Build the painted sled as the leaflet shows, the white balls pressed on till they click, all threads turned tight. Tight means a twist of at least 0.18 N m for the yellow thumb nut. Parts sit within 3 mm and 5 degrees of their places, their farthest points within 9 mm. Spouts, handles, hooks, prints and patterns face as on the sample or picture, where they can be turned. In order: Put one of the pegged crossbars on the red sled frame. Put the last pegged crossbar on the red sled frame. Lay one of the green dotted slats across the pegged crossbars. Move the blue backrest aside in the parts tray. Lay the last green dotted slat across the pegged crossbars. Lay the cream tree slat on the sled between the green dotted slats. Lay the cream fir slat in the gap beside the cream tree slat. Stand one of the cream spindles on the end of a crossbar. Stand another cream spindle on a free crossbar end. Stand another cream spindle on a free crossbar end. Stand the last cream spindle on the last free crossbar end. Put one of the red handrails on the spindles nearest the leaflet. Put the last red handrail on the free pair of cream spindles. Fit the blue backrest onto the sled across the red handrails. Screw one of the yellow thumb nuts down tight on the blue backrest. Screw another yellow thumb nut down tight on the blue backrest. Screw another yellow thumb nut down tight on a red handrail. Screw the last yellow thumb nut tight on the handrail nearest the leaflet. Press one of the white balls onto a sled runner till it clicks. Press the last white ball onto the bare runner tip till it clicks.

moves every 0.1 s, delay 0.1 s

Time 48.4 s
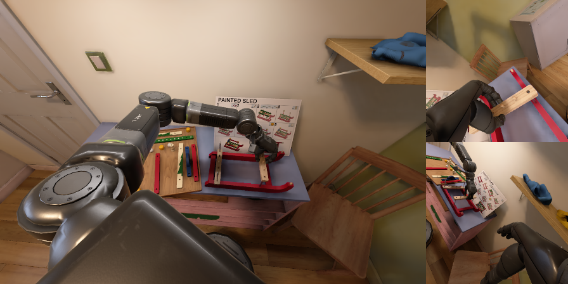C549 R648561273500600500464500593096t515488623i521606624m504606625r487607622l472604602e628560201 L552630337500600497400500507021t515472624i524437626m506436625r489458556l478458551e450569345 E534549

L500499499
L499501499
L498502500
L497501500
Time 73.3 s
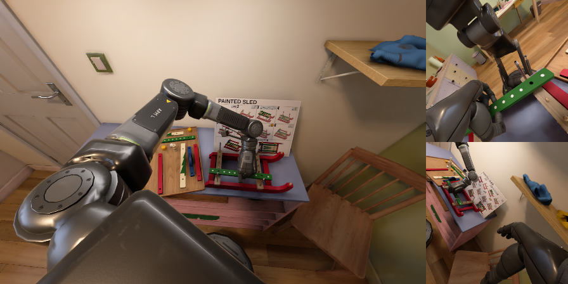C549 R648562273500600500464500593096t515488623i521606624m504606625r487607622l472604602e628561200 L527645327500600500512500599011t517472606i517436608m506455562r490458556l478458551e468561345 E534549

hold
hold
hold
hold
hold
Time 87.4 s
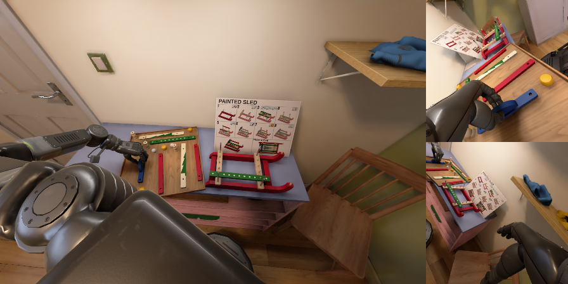C549 R648562273500600500464500593096t515488623i521606624m504606625r487607622l472604602e629561201 L406651347500600499402500480008t515466624i524442625m506443625r490457556l478458551e375561283 E534549

L501505500
L501503500500501500500
L501501500
hold
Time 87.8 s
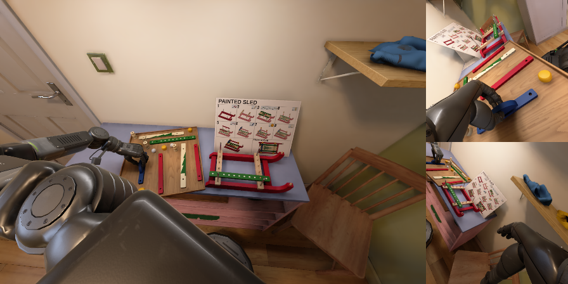C549 R648562273500600500464500593096t515488623i521606624m504606625r487607622l472604602e629561201 L405654347500600499402500481008t515466624i524442625m506443625r490457556l478458551e376562284 E534549

hold
L501499500t500494498i499503499m500503499
L501498500t501500500i500501500m500501500
Lt500501500i500499500m500499500
L501498500t500501500i500498500m500498500
L501498500t500501500i500497500m500497500
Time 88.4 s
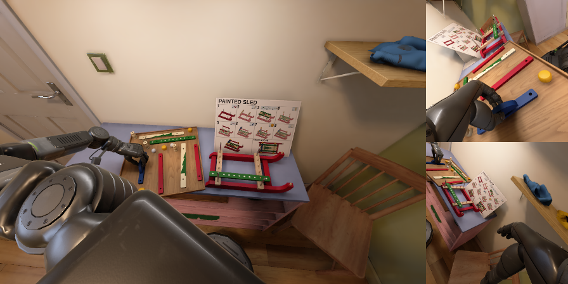C549 R648562273500600500464500593096t515488623i521606624m504606625r487607622l472604602e629561201 L406654347500600499402500481011t516468624i524442626m506442626r490457556l478458551e376562284 E534549

Lt500502500i500497500m500497500
Lt500504500i500495500m500495500r500502504l500501503
Lt500503500r500501504
Lr500502507l501502506
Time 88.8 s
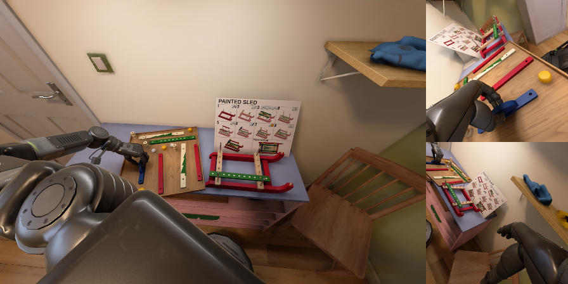C549 R648562273500600500464500593096t515488623i521606624m504606625r487607622l472604602e629561201 L406653347500600499402500481017t515470624i524438626m506438625r490457556l478458551e376562284 E534549

L501493501500498500500t500494500i500505500m500505500r500501508l501502507
L501483503500496500500t500494500r500501506
L503477511500489500500i500506500m500506500
L508479523500481500500t500495500i500506500m500506500
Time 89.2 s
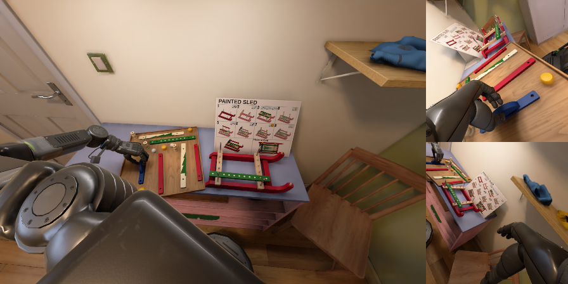C549 R648562273500600500464500593096t515488623i521606624m504606625r487607622l472604602e629561200 L406650348501600499402500479013t515467624i524439626m506440626r490460565l479461559e375561283 E534549

L511485535500473500500t500496500i500506500m500506500
L511493541500469501500t500496500i500506500m500506500
L509498542500467501500t500495500i500505500m500505500
L508499541500466500500t500495500
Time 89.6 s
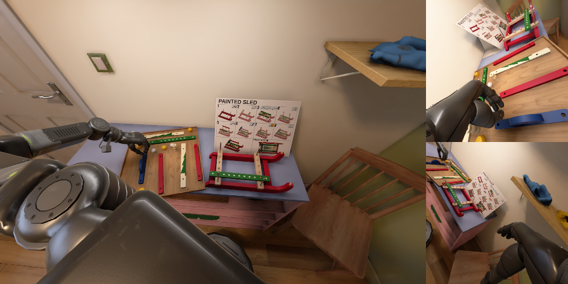C549 R648562273500600500464500593096t515488623i521606624m504606625r487607622l472604602e629561201 L409644360500600499415500447001t515462624i524446626m506447626r490460566l479461560e376557286 E534549

L507498536501469500500i499502499m500501499
L506499529501475501500t500496498i499504498m500503498l500500499
L505499524501479501500t500493497i499504498m500504498r500500498l500500498
L504499523501480500500t500496498i499503499m500503499r500500497l501500497
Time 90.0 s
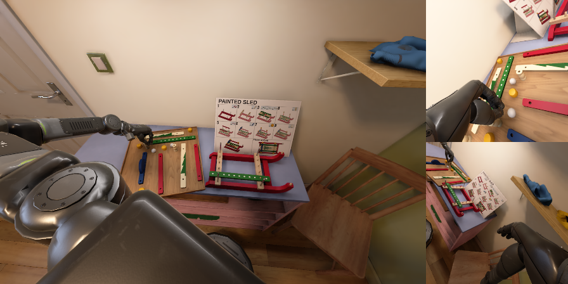C549 R648562273500600500464500593096t515488623i521606624m504606625r487607622l472604602e629561200 L411644375500600499445499416000t515459625i524449625m506449625r490460566l479461560e379551296 E534549

L504499522500481500500t500496499r500500497
L505500522500481500500r500500497l501499498
L504500523500481500500l500499498
L503499526501480500500r500499498
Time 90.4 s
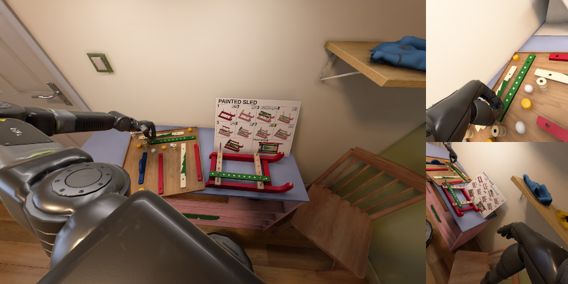C549 R648562273500600500464500593096t515488623i521606624m504606625r487607622l472604602e629561200 L413644384501600499470499405000t515459624i523450625m507450625r490460563l479461557e383549304 E534549

L504499534501475501500
L505501538501474501500
L506505535501478500500
L504508524500485500500
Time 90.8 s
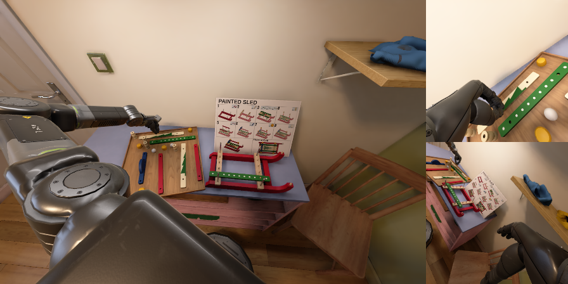C549 R648562273500600500464500593096t515488623i521606624m504606625r487607622l472604602e629561201 L415645398500600500502500400000t515459624i523450625m507450625r490459561l479460555e388554313 E534549

L502509512
L500507503
L499505499
hold
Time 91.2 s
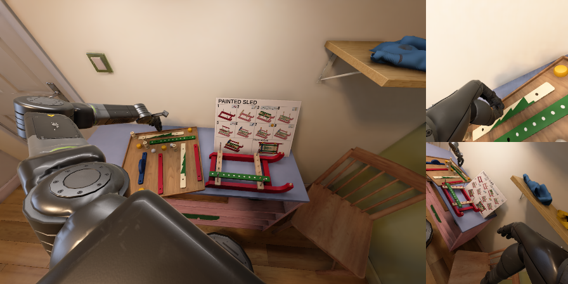C549 R648562273500600500464500593096t515488623i521606624m504606625r487607622l472604602e629561200 L416648404501600500515500401000t515459624i523450625m507450625r490459561l479460555e393558319 E534549

L500500499
hold
L501499499
hold
hold
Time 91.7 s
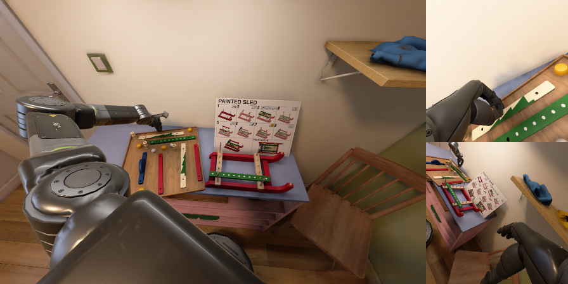C549 R648562273500600500464500593096t515488623i521606624m504606625r487607622l472604602e629561200 L416649404500600500515500401000t515459624i523450625m507450625r490459561l479460555e393558319 E534549

hold
L501506499500499500500
L502512499
L502514499
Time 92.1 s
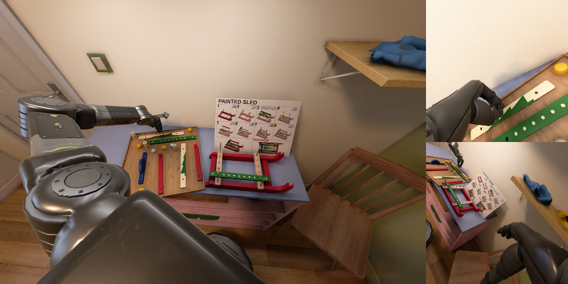C549 R648562273500600500464500593096t515488623i521606624m504606625r487607622l472604602e629561200 L416651404500600500516500401000t515459624i523450625m507450625r490459561l479460555e394558319 E534549

L501512499
L500510499
L501508499
L500506499
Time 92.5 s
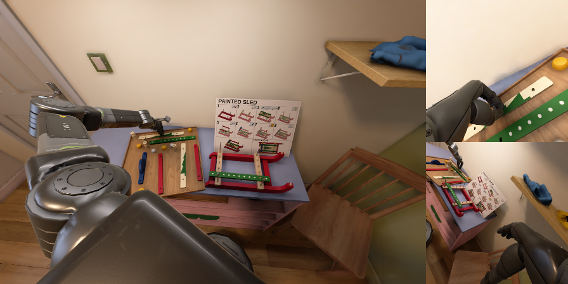C549 R648562273500600500464500593096t515488623i521606624m504606625r487607622l472604602e629561200 L416656404501600500516500401000t515459624i523450625m507450625r490459561l479460555e396560321 E534549

L500503501
L499501506
L497501511t501492497i499504498m499504498
L496501515t501487495i498506498m499506497r500499498l500499498e510502509
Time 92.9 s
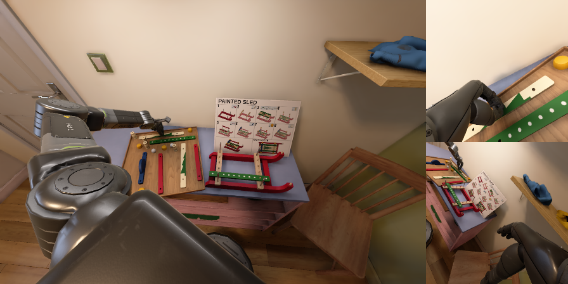C549 R648562273500600500464500593096t515488623i521606624m504606625r487607622l472604602e629561201 L416657406501600500516500401000t515459624i523450625m507450625r490459561l479460555e397562323 E534549

L496501515t501488496i499507498m499507497r500500497
L498500510t500493498i499505499m500504499r500499498
hold
Lr500500501l500501501
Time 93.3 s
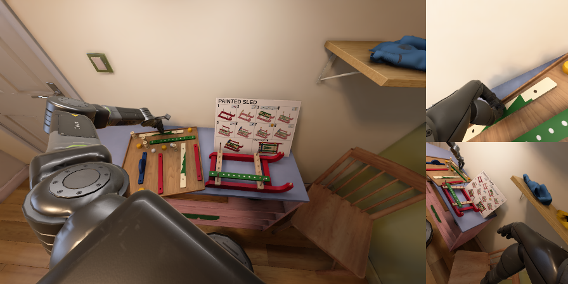C549 R648562273500600500464500593096t515488623i521606624m504606625r487607622l472604602e628561200 L415657410501600500516500401000t515459624i524452625m507452625r490458559l478459553e400562325 E534549

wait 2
L500493499
L499485497
L499481497t500495499i500500499m499500499r500500501l501500501
L500482496r500501502l501500502
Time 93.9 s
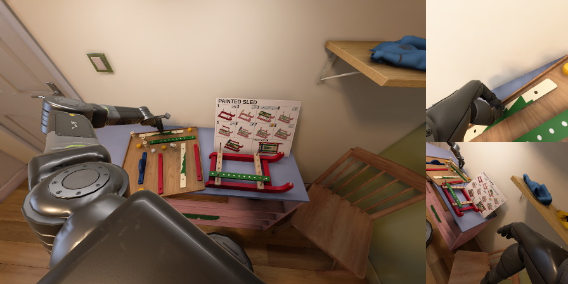C549 R648562273500600500464500593096t515488623i521606624m504606625r487607622l472604602e629561200 L415655409500600500516500401000t515459625i523452625m507452625r490458560l478460554e399561324 E534549

L501488498r500501503
Lt501493498
L500499499i500501500m500502499
Lt501492497r499500500
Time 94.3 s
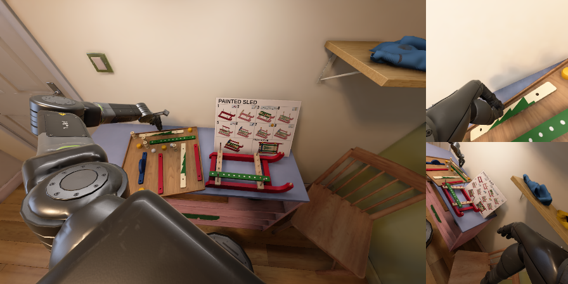C549 R648562273500600500464500593096t515488623i521606624m504606625r487607622l472604602e629561200 L415650409500600500516500401000t515460625i523452625m506450625r491459562l479460556e396559322 E534549

Lt501497499i500499500m500500499r499500499
Lr499500500
Lt500497499r500500501l500501501
Lm500501500r500500501
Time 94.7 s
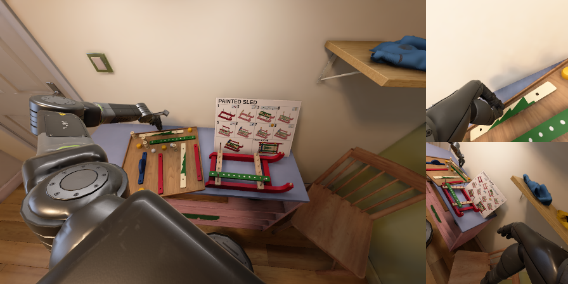C549 R648562273500600500464500593096t515488623i521606624m504606625r487607622l472604602e629561200 L415650409500600500516500401000t515459625i523451625m506450625r490460562l479460556e396559322 E534549

hold
Lr500500499
Ll500499499
hold
Ll501500500
Lr500500501
Lt500501500i501494502m500503498
Lt500517503i502474505m499510486
Lt498536502i498459503m498513467r500500501l500500501
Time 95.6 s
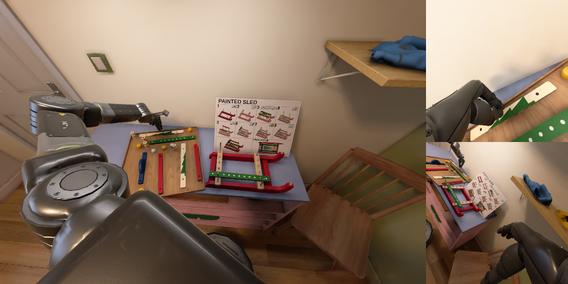C549 R648562273500600500464500593096t515488623i521606624m504606625r487607622l472604602e629561200 L415650409500600500516500401000t515460625i524449626m506451624r490460563l479461557e396559322 E534549

Lt498541500i493453498m500506457r500500502l500500502
Lt502531497i492466495m501498467
Lt502523496i494478495r500500502l500500502
Li497489497
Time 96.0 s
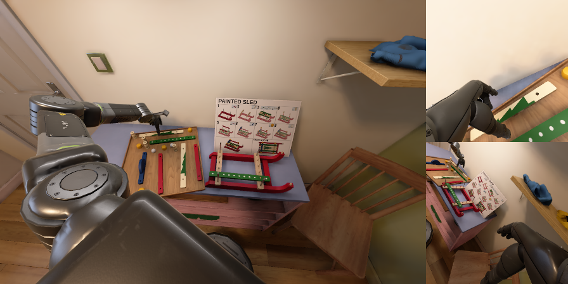C549 R648562273500600500464500593096t515488623i521606624m504606625r487607622l472604602e629561200 L415650409500600500516500401056t514502626i518403627m506459579r490460565l479461559e396559322 E534549

Lm500498497
Li499497499
Lt500498501i499503501
L505498496t500489501i499510501
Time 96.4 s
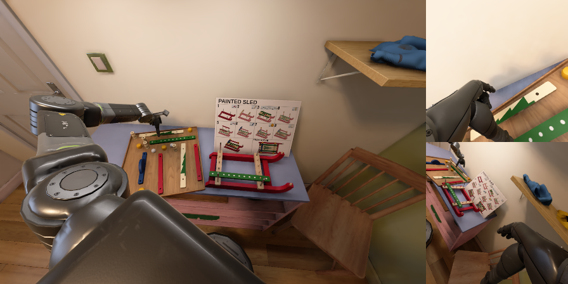C549 R648562273500600500464500593096t515488623i521606624m504606625r487607622l472604602e629561200 L415650409500600500516500401071t515512623i516395624m506457575r490460566l478461560e396559322 E534549

L514498492t500485501i500511501
L524497486t500488501i500512499
L533497481t500492500i500512490
L538497479i500514484
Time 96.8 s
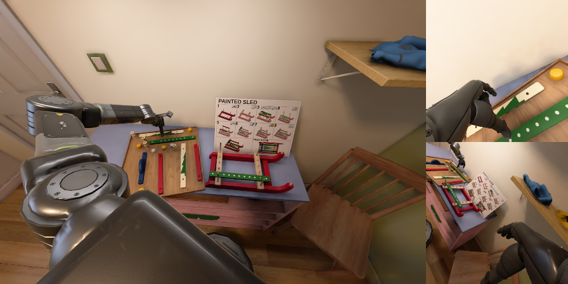C549 R648562273500600500464500593096t515488623i521606624m504606625r487607622l472604602e629561200 L422650405500600500516500401050t515497627i515409625m506457575r490460566l478461560e396559321 E534549

L540499478500499500500i501511484
L536501481t500497494i501510491
L528505485t501490487i501503497
L516507491t501489483i501504499
